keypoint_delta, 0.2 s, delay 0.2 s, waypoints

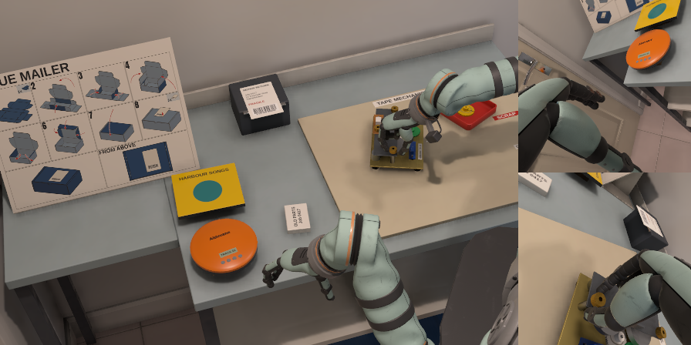R 195 1156 1178, 1 100 0, -90 1 44, 11, tips 12 23 105, 13 55 106, 5 38 52. L -15 1028 740, 0 100 0, 92 0 -40, 81, tips 13 10 103, 18 -89 104, 3 -89 105. Base. Camera 1222, -6 71 70, 100 8 0

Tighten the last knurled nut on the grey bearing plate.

R500499503506501523493501477t500500500i500500500m500499505 L499500500500501500500501500 B500500500
